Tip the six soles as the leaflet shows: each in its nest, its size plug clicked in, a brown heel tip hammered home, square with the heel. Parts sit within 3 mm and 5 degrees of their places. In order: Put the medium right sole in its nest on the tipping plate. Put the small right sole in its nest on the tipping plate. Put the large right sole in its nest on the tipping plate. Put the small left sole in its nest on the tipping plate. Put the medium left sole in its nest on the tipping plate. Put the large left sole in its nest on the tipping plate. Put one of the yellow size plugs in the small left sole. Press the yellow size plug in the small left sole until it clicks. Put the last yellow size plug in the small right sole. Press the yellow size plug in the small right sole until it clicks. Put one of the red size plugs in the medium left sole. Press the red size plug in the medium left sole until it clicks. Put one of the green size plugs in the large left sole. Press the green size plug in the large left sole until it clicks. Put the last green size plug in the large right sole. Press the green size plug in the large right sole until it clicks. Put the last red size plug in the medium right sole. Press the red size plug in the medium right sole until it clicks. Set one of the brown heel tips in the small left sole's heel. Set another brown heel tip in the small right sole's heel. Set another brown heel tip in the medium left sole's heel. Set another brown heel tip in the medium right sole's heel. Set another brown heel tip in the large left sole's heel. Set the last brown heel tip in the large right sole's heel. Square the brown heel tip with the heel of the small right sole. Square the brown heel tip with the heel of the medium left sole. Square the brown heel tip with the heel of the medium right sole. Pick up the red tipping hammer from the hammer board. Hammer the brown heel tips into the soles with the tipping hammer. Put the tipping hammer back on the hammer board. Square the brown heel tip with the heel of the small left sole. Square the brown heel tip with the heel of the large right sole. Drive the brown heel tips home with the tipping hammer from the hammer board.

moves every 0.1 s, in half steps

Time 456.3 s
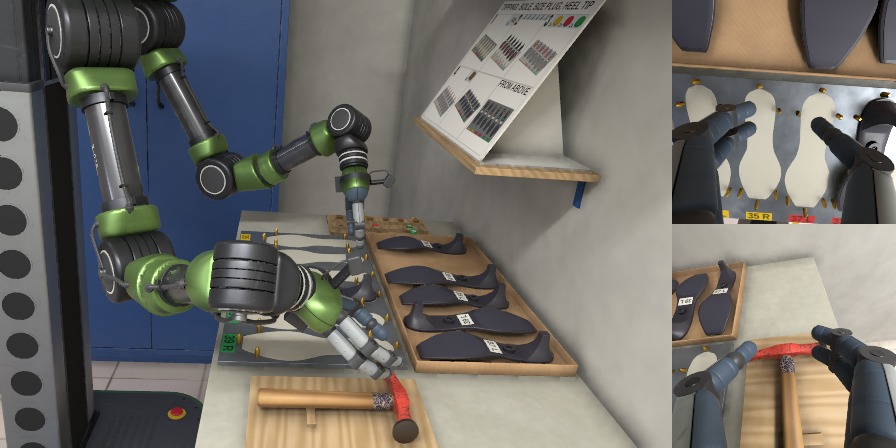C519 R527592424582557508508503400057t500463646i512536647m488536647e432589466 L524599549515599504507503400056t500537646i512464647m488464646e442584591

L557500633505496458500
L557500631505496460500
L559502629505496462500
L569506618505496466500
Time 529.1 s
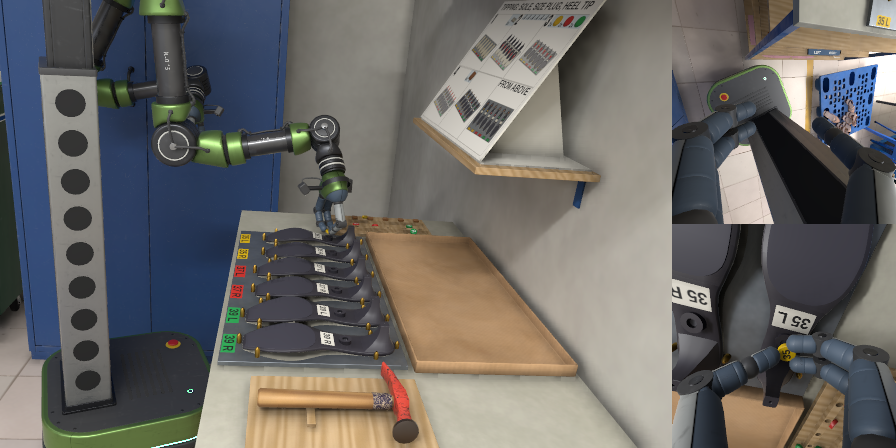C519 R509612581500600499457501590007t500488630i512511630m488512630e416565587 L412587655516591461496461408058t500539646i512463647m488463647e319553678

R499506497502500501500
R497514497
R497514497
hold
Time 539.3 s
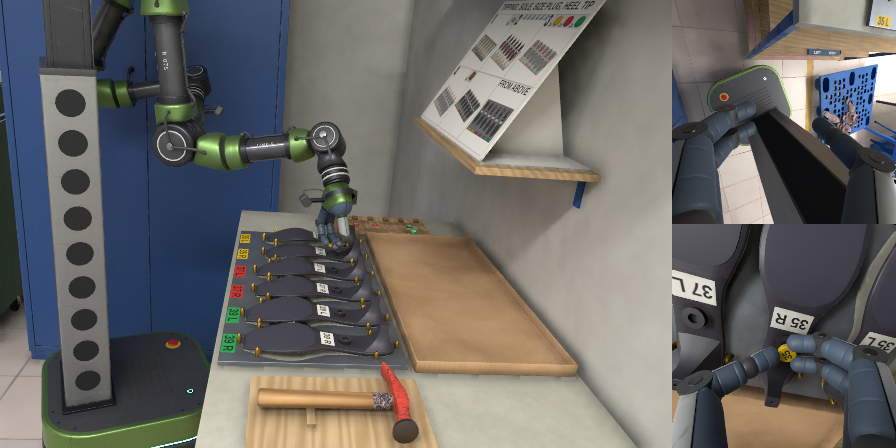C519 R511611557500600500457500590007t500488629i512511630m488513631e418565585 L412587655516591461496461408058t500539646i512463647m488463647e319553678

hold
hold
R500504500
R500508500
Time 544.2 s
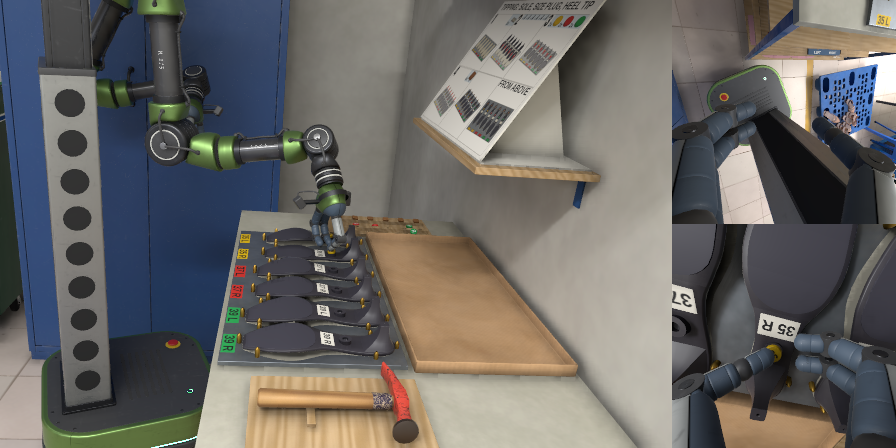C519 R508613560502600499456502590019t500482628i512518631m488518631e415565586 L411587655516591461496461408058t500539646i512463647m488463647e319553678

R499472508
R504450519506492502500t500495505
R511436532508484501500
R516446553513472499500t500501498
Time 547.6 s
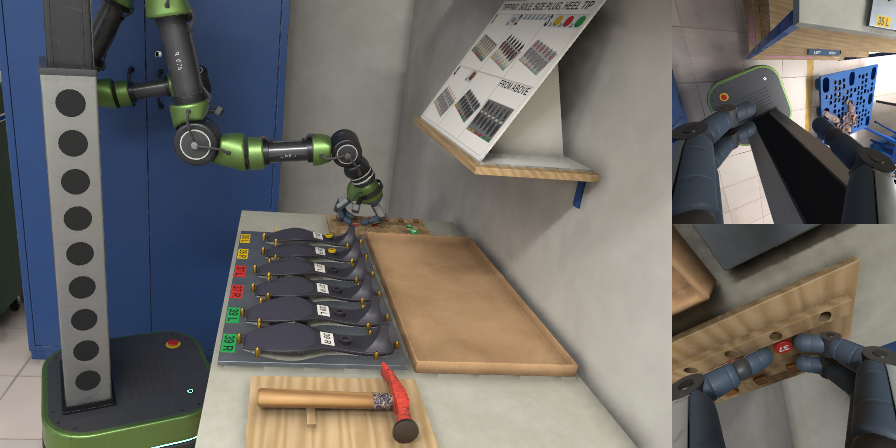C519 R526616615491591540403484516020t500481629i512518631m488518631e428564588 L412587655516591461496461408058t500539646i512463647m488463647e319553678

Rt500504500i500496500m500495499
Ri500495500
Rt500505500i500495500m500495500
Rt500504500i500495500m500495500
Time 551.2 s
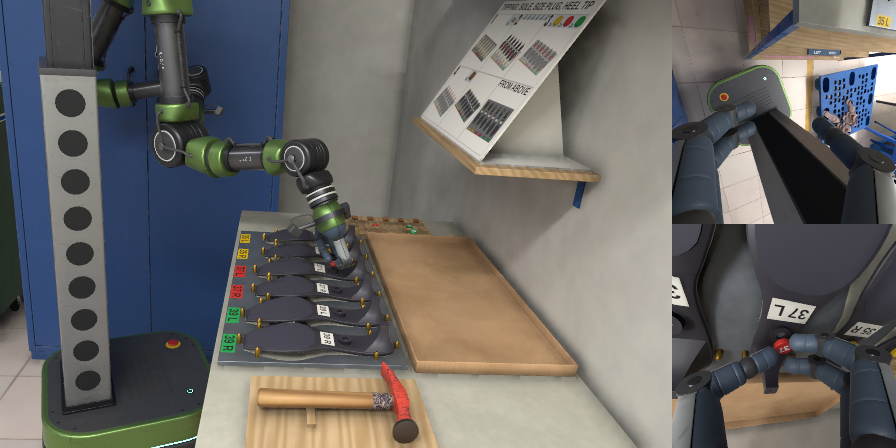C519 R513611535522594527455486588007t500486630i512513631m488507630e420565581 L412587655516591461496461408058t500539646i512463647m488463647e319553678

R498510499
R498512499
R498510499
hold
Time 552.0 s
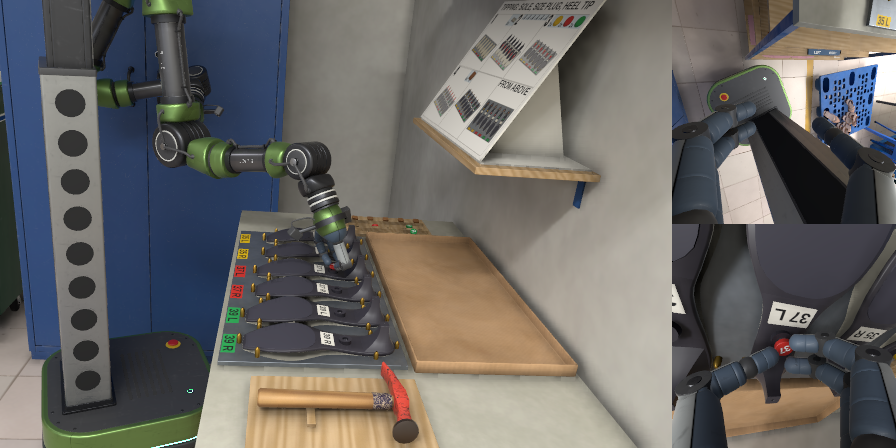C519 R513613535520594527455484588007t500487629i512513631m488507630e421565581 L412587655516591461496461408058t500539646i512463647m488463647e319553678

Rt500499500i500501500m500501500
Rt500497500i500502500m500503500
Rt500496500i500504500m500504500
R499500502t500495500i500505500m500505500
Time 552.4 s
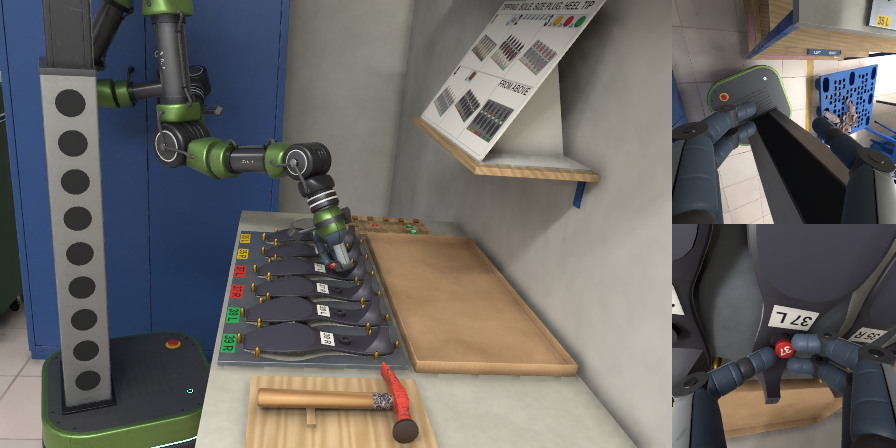C519 R513613535520594527455484588013t500484629i512516631m488510630e421565581 L412587655516591461496461408058t500539646i512463647m488463647e319553678

Rt500496500m500508501
Rt500498500i500501500
R500496500
R500490500
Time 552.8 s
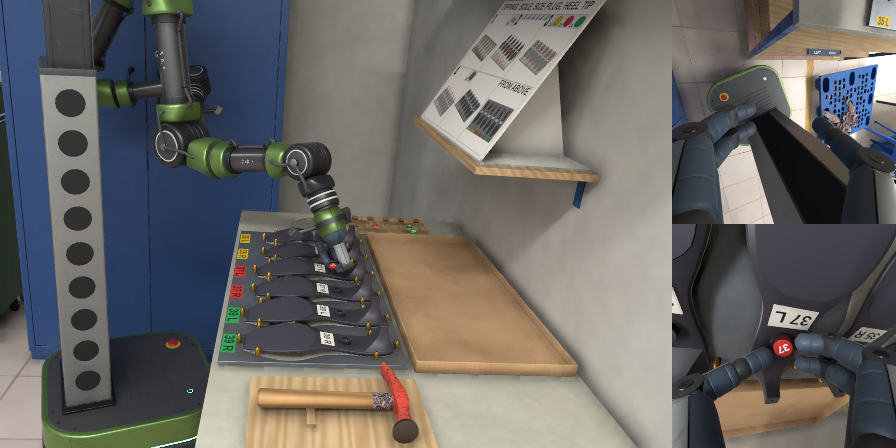C519 R513613535520594527455484588020t500481629i512518631m488517631e421565581 L412587655516591461496461408058t500539646i512463647m488463647e319553678

R498482499m500501500
R497482501
R497488501
hold
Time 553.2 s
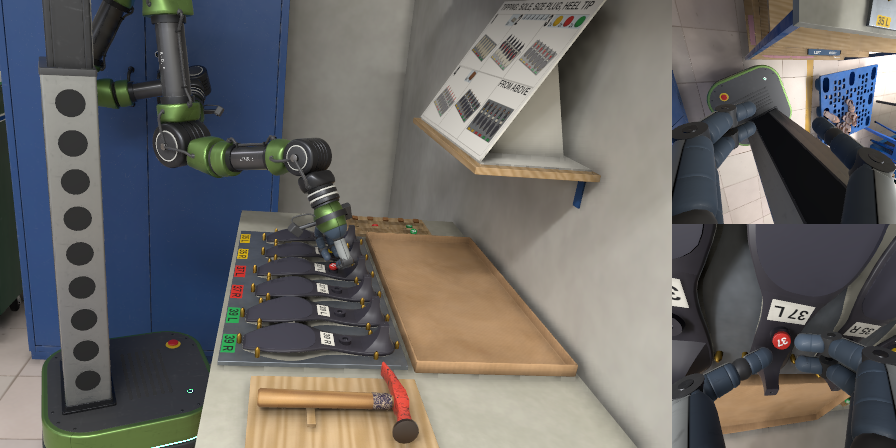C519 R513611535520594527455484588020t500481629i512518631m488518631e421565581 L412587655516591461496461408058t500539646i512463647m488463647e319553678

hold
hold
R497498503493500506500
R492498505484500513500
R487498510473500520500
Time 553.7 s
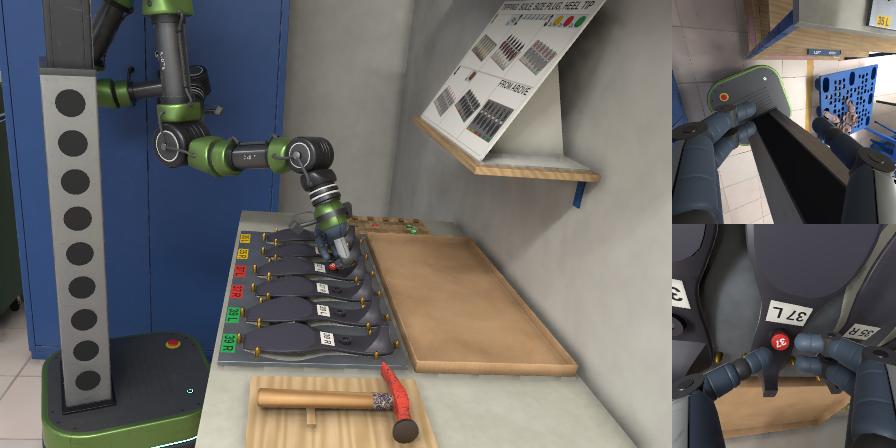C519 R513611535517595524455486588020t500481629i512518631m488518631e421565581 L412587655516591461496461408058t500539646i512463647m488463647e319553678

R482500512467500524500
R482498514465500525500
R482500512467500524500
R488506508476500518500
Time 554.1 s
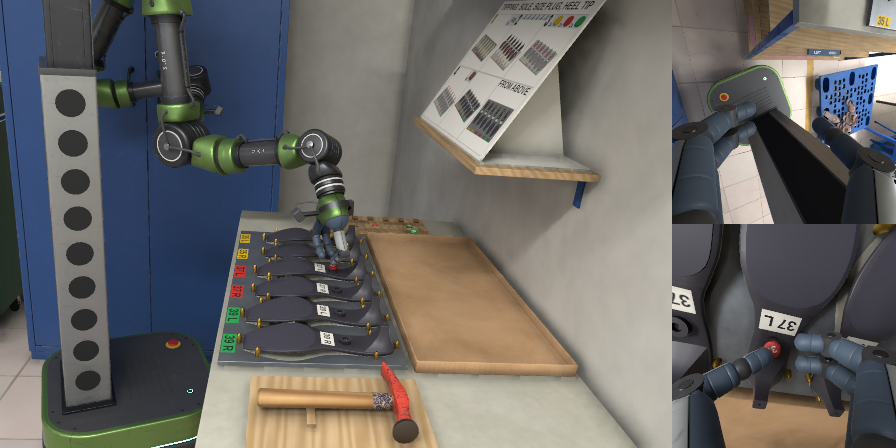C519 R510611537505600506457496590020t500481629i512518631m488518631e421565583 L412587655516591461496461408058t500539646i512463647m488463647e319553678

R492516505
R497522503
R497524501
R497520501
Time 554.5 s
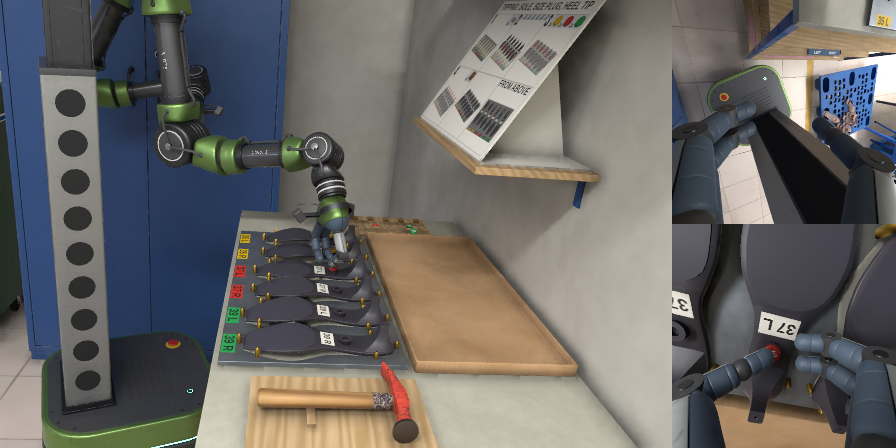C519 R509613537500600500457500590019t500482628i512518631m488518631e421565583 L412587655516591461496461408058t500539646i512463647m488463647e319553678

hold
Rt500498503
hold
Rt500497504
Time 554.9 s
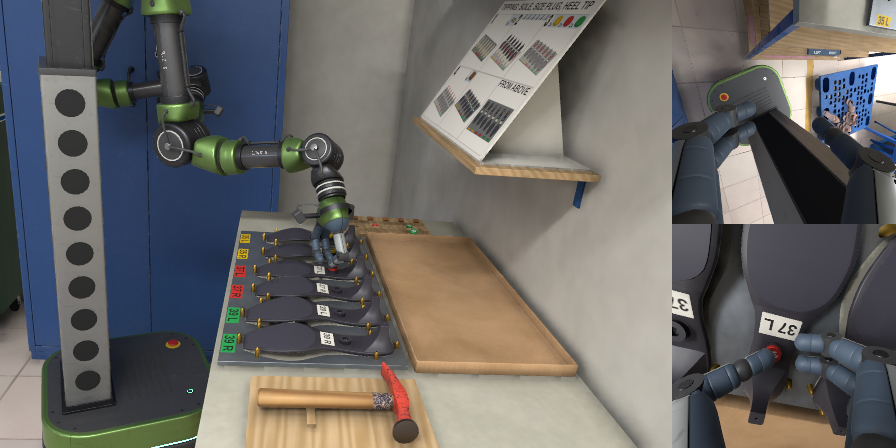C519 R509614537501600499457501590018t500483627i512518631m488518631e421565583 L411587655516591461496461408058t500539646i512463647m488463647e319553678

hold
R497516503t500496505
R497518503t500495505
R497520503t500495505
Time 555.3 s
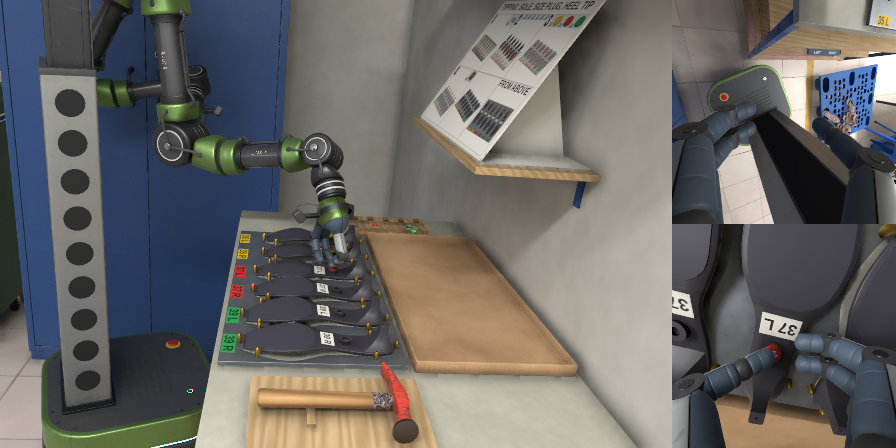C519 R509614537501600499457501590018t500483628i512518631m488518631e421565583 L411587655516591460496461408058t500539646i512463647m488463647e319553678

Rt500495505
hold
Rt500494506
hold
Rt500493506
R496516505
R497496503t500492506
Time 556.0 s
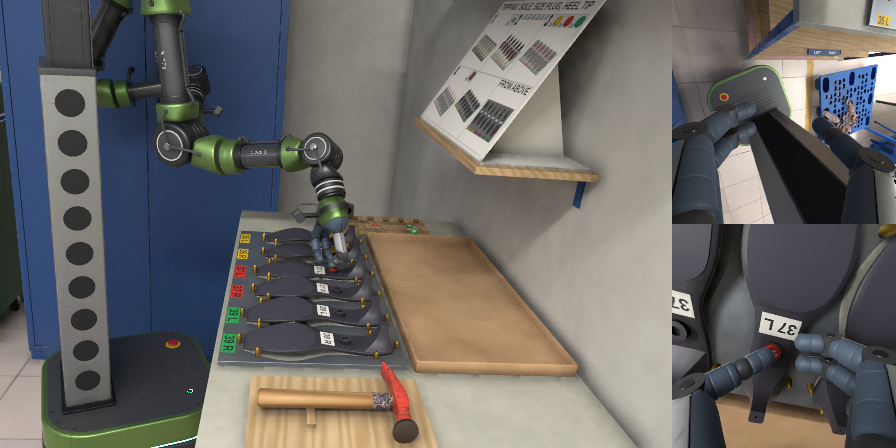C519 R509613537501600499457501590019t500482629i512518631m488518631e421565583 L411587655516590460496461408058t500539646i512463647m488463647e319553678

R500472506
R510450519500492504500t500493505
R526436538498484506500t500495502
R544448569497472507500t500502498
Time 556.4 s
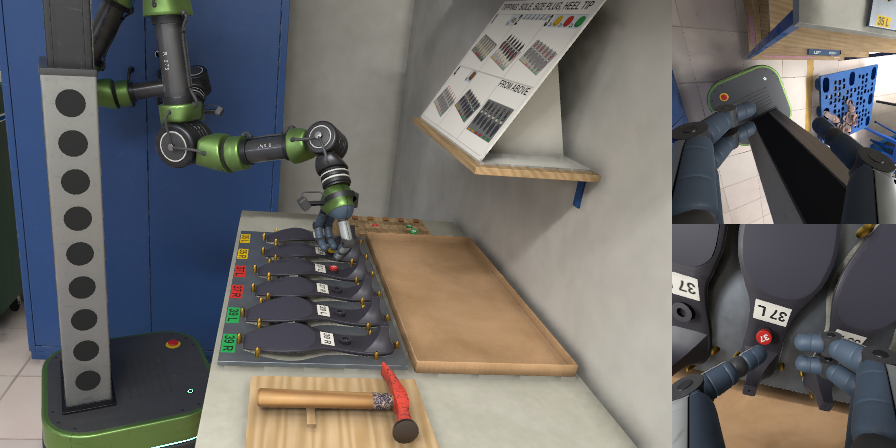C519 R511606541499600499452500588026t500475634i512518631m488518631e422565583 L412587655515591461496461408058t500539646i512463647m488463647e319554678

R560468594496464509500t500505496
R570488611494456510500t500505496
R577496616494454510500
R578500618494452510500
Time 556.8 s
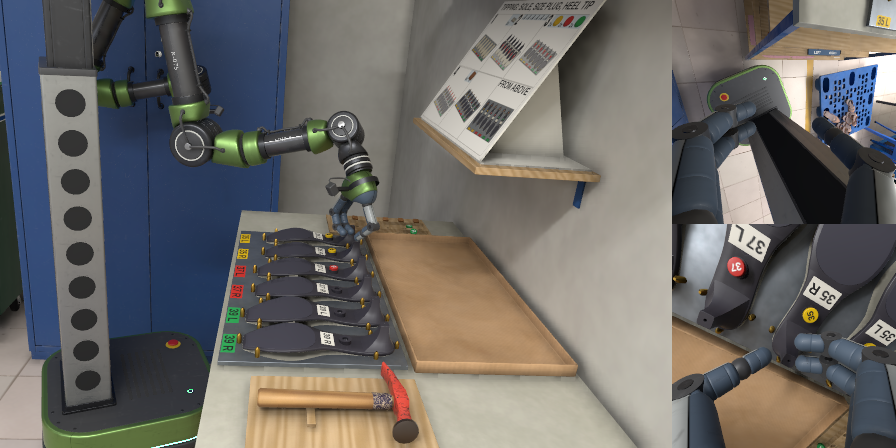C519 R522604558494600494433500575021t500480630i512518631m488518631e429564584 L412587655516591461496461408058t500539646i512463647m488463647e319553679

R578500618494452510500
R576500620494452510500
R574500619494452510500
R574500619495454509500
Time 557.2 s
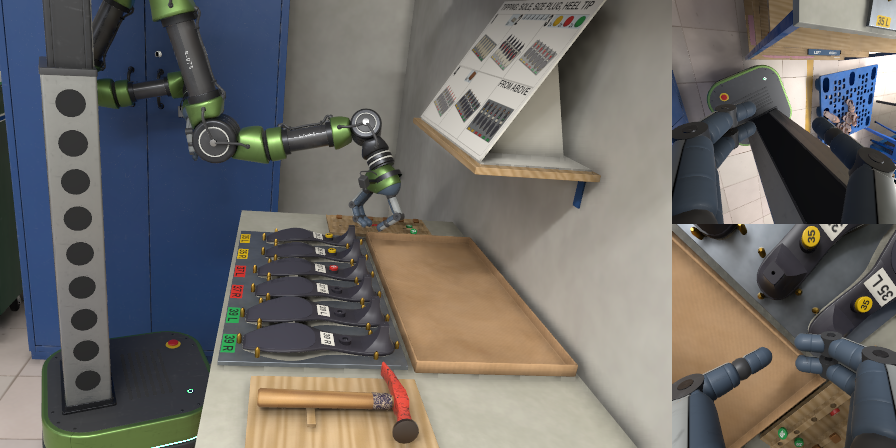C519 R533604574490599489418498557021t500480630i512518631m488518631e439561587 L412587655516591461496461408058t500539646i512463647m488463647e319553679

R577500618495454509500
R576500618495454509500
R576500618494452510500
R574500619494452510500
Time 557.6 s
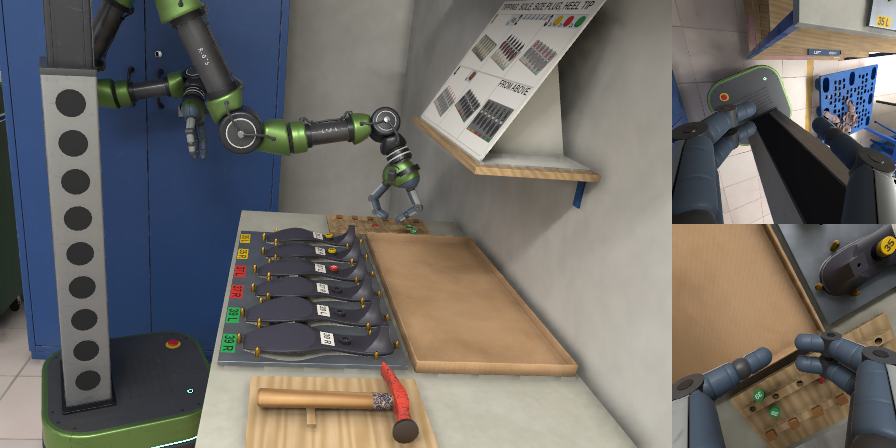C519 R547605595487597481405494531021t500480630i512518631m488518631e451556594 L412587655516591461496461408058t500539646i512463647m488463647e319553679

R575500617494452510500
R572506614495454509500
R566516605495458509500
R549532579498468506500
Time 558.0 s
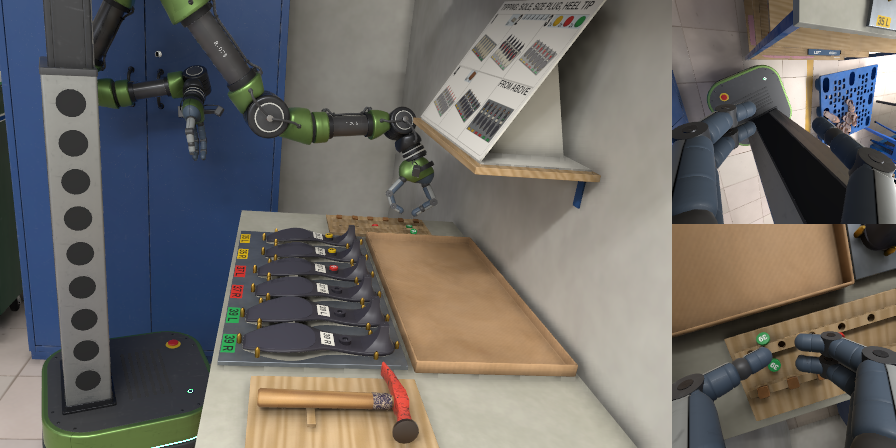C519 R559606613487596474401489507021t500480630i512518631m488518631e465547602 L412587655516591461496461408058t500539646i512463647m488463647e319553679

R528544550499480504500
R511538521
hold
hold
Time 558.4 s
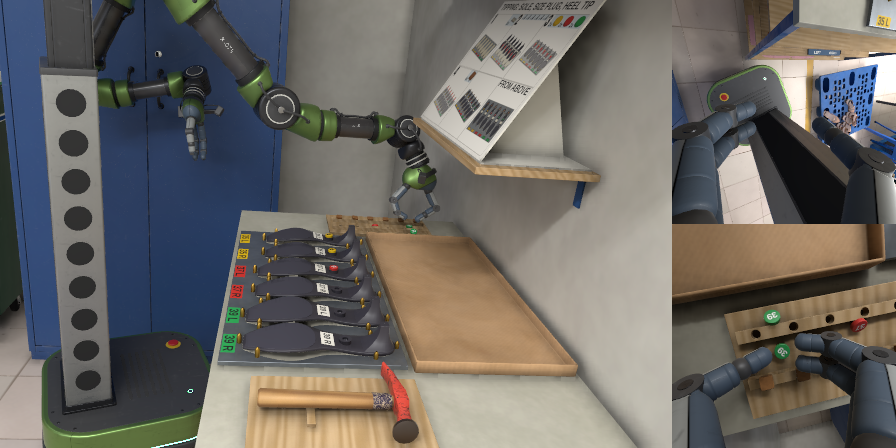C519 R562612617487595473401487501021t500480630i512518631m488518631e470543606 L412587655516591461496461408058t500539646i512463647m488463647e319553679

hold
hold
R498508499501500498500
R499518497503498499500
R499526497
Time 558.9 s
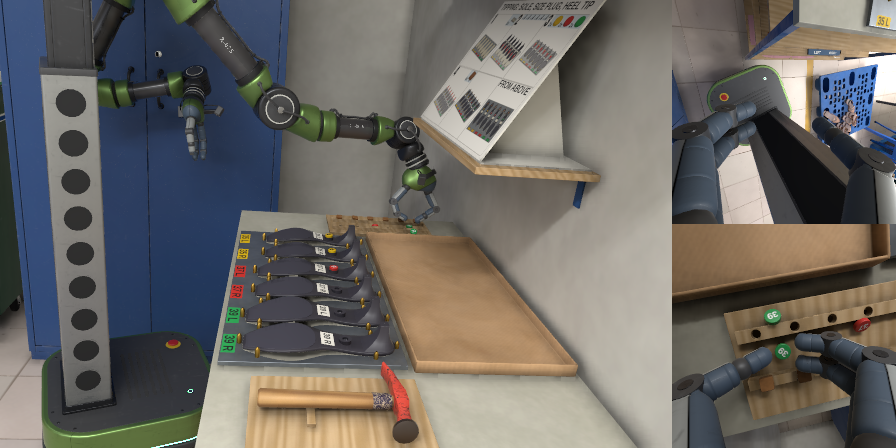C519 R562613617488596473401488501021t500480630i512518631m488518631e470543605 L412587655516591461496461408058t500539646i512463647m488463647e319553678

R499524497
R498516499
R498508499
hold
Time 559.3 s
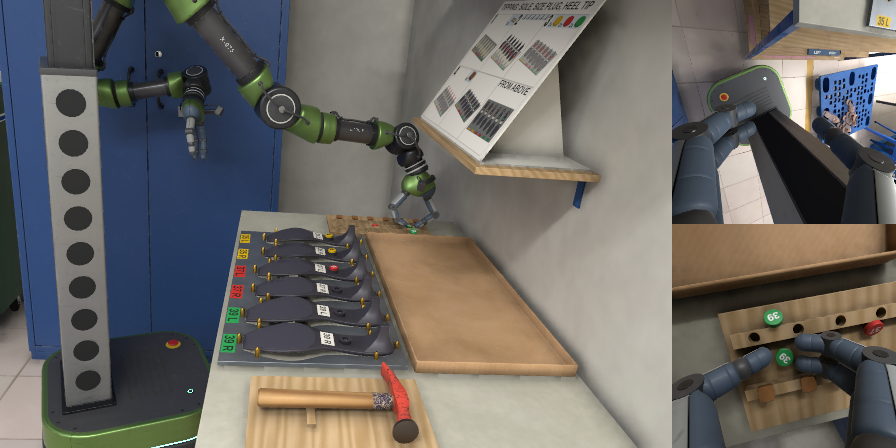C519 R562617617488596474401488500021t500480630i512518631m488518631e470542605 L412587655516591461496461408058t500539646i512463647m488463647e319553678

hold
hold
Rt500505500i500495500m500495500
hold
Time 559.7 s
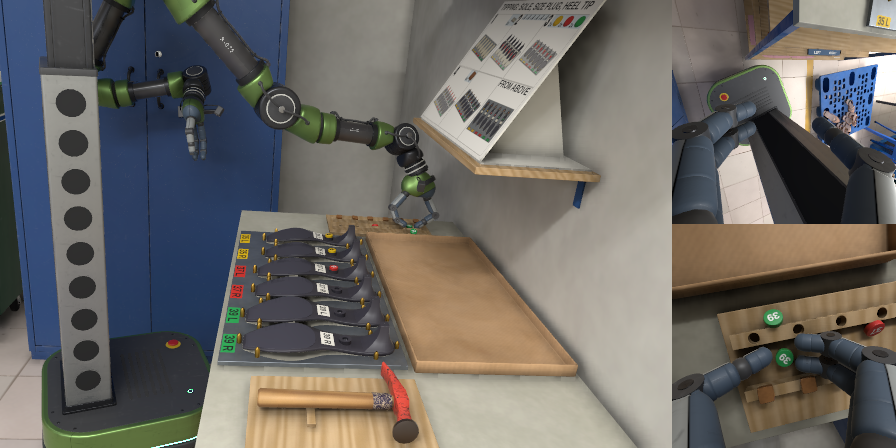C519 R562617617488596474401488500019t500481630i512517631m488517631e470542605 L412587655516591461496461408058t500539646i512463647m488463647e319553678

Rt500505500i500494500m500495500
Rt500505500i500494500m500495500
Rt500501500i500494500m500499500
Ri500494499m500500499
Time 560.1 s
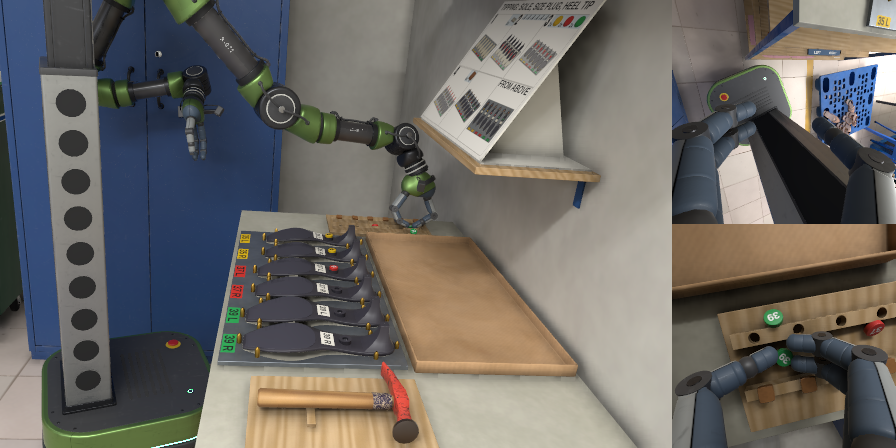C519 R562617617488596474401488500009t500486630i512510631m488513632e470542605 L412587655516591461496461408058t500539646i512463647m488463647e319553678

Rt500499499i500494499m500500499
Rt500503498i500499499m500497499
Rt500505498i500500499m500496499
hold
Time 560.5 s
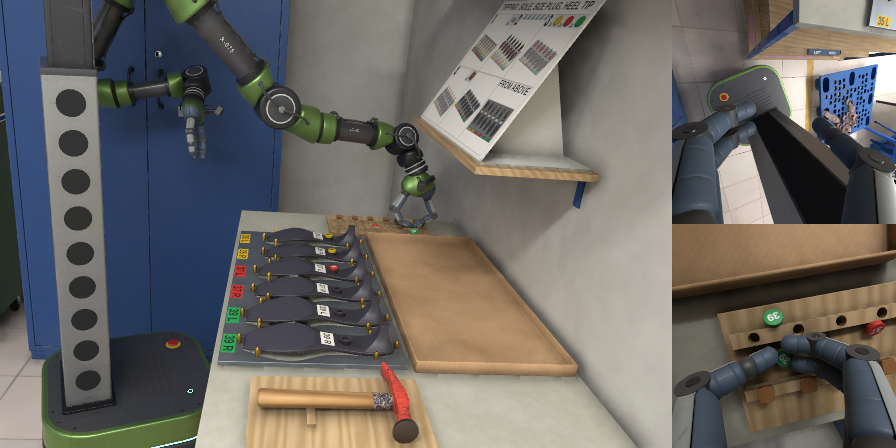C519 R562617617488596474401488500006t500486629i512506630m488513631e470542605 L412587655516591461496461408058t500539646i512463647m488463647e319553679

R498486499
R498464499m500495498
R491444486501504498500
R476438463501510498500
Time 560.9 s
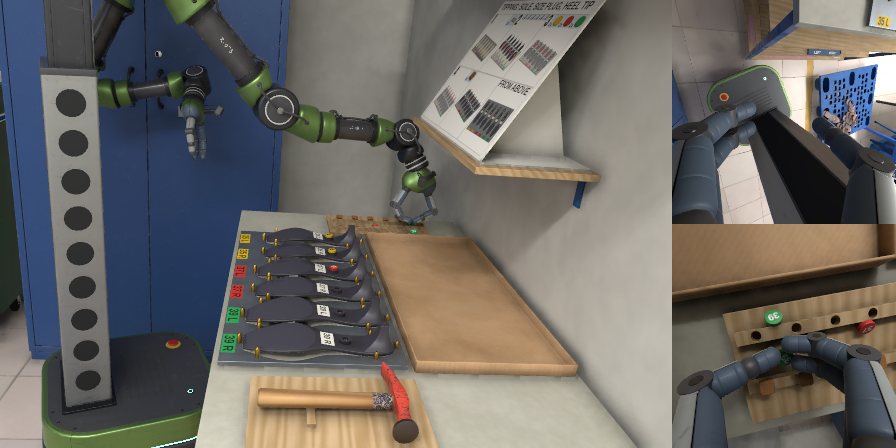C519 R562613617489596474401488500005t500488629i512506630m488514632e469543605 L412587655515591461496461408058t500539646i512463647m488463647e319553679

R457448429501518498500
R445466399500524500500
R440484378500530500500
R440494367500534500500
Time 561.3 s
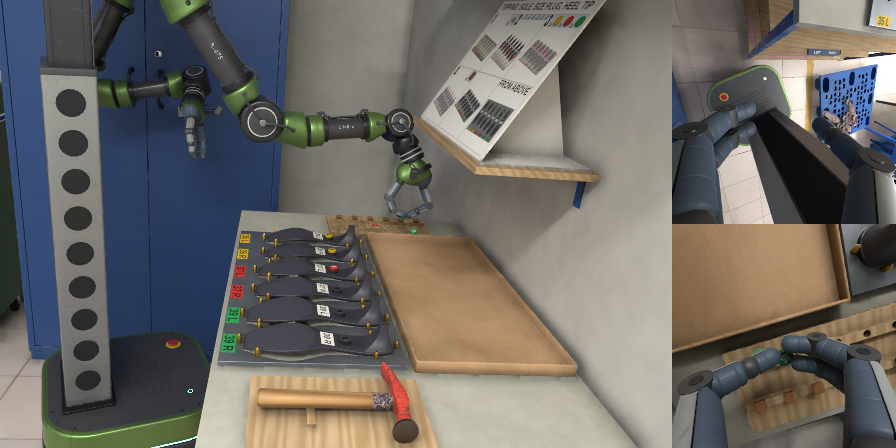C519 R554606603487596476401489512005t500488629i512506630m488514632e460551598 L412587655516591460496461408058t500539646i512463647m488463647e319553678

R442496362501534498500
R445496360501534498500m500494497
R445494360501534498500
R445494360500536500500
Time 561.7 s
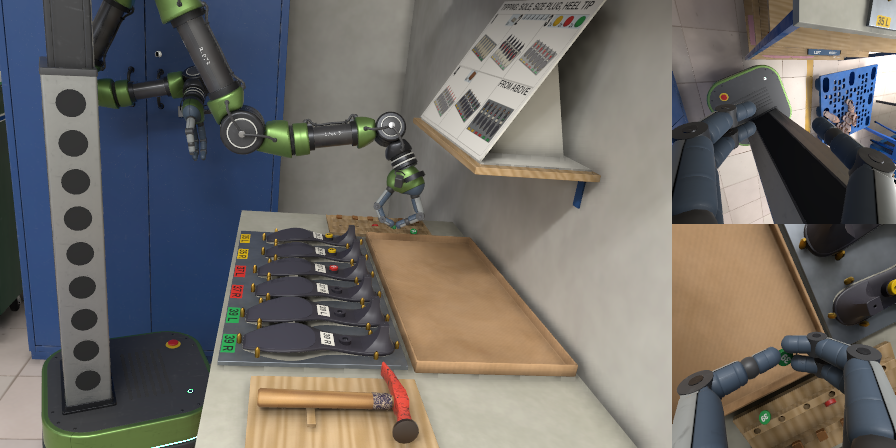C519 R546606581484597480405490530005t500488629i512506630m488513632e452556590 L412587655515591460496461408058t500539646i512463647m488463647e319553678

R447492361500536500500t500501500
R447492359500536500500m500495496
R449490360501536498500
R449490360501536498500t500501500m500495497
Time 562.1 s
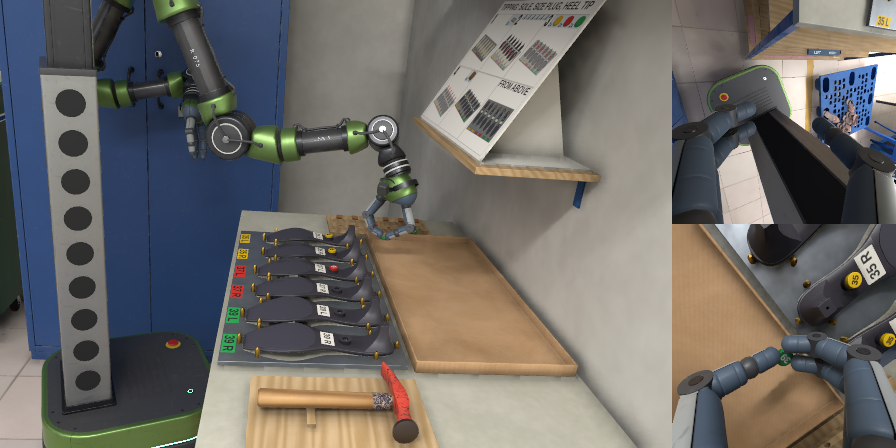C519 R538605559480597485413490548005t500488629i512506630m488513632e448558583 L412587655515591461496461408058t500539646i512463647m488463647e319553678

R449490360501536498500
R450490358501536498500
R450494358498534499500
R450496358498534499500
